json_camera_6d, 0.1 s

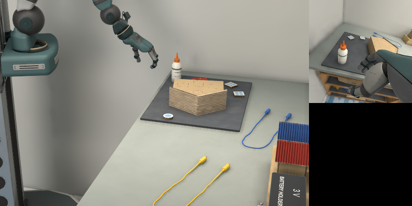R -33 -161 2003, 11 68 72, 86 29 -41, 52, tips 15 14 125, 21 80 125, 4 80 125. Base. Camera 762, 1 -92 -40
{"arm": {"position": [-0.033, -0.161, 2.003], "rotation": [0.492, -0.671, 0.555, 0.863, 0.295, -0.409], "gripper": 0.052, "thumb": [0.015, 0.014, 0.125], "index": [0.021, 0.080, 0.125], "middle": [0.004, 0.080, 0.125]}, "base": [0.000, 0.000, 0.000]}

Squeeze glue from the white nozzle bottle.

{"arm": {"position": [-0.008, -0.157, 2.007], "rotation": [0.506, -0.746, 0.433, 0.826, 0.274, -0.493], "gripper": 0.052, "thumb": [0.015, 0.013, 0.125], "index": [0.021, 0.080, 0.126], "middle": [0.004, 0.081, 0.126]}, "base": [0.000, 0.000, 0.000]}
